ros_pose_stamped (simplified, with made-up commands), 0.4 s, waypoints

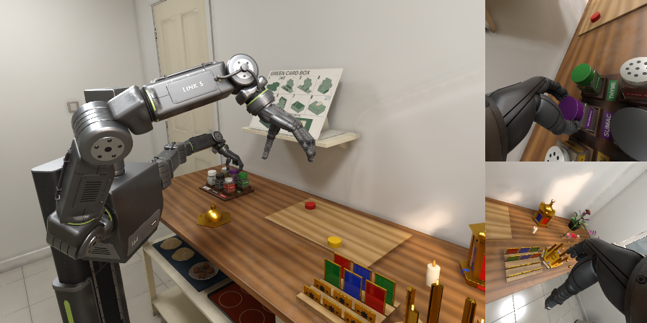R 568 -108 1299, 0 0 -100, 100 0 0, 81, tips 13 -10 103, 18 89 104, 3 90 105, -11 90 102, -24 88 86. L 216 790 955, -1 0 -100, -99 -14 1, 41, tips 13 -12 104, 20 -65 105, 5 -65 105, -9 -36 47, -18 -35 42. Base. Camera 619 -787 1491, -21 93 -29, 98 20 -5
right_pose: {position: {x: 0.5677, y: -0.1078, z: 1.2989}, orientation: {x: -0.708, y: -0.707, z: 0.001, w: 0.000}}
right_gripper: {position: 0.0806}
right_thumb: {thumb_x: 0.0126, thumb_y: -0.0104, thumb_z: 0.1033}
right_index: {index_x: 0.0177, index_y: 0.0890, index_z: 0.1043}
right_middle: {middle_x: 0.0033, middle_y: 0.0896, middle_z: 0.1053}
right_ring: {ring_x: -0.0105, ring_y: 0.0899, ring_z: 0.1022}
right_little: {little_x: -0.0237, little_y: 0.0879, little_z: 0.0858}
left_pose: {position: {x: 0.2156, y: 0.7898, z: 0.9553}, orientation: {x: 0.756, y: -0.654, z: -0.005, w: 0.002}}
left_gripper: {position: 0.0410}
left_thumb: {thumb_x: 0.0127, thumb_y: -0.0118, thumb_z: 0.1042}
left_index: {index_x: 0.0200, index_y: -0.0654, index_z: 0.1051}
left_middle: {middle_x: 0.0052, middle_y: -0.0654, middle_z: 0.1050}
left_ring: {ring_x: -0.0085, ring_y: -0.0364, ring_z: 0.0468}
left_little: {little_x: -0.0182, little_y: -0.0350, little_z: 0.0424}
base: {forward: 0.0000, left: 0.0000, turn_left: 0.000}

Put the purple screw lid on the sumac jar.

right_pose: {position: {x: 0.5684, y: -0.1079, z: 1.2986}, orientation: {x: -0.708, y: -0.707, z: 0.000, w: 0.000}}
left_pose: {position: {x: 0.2155, y: 0.7899, z: 0.9548}, orientation: {x: 0.904, y: -0.427, z: -0.005, w: 0.004}}
left_gripper: {position: 0.0460}
left_thumb: {thumb_x: 0.0130, thumb_y: -0.0089, thumb_z: 0.1044}
left_index: {index_x: 0.0203, index_y: -0.0687, index_z: 0.1052}
left_middle: {middle_x: 0.0052, middle_y: -0.0686, middle_z: 0.1051}
left_ring: {ring_x: -0.0090, ring_y: -0.0350, ring_z: 0.0473}
left_little: {little_x: -0.0176, little_y: -0.0342, little_z: 0.0430}
base: {forward: -0.0003, left: 0.0001, turn_left: 0.000}
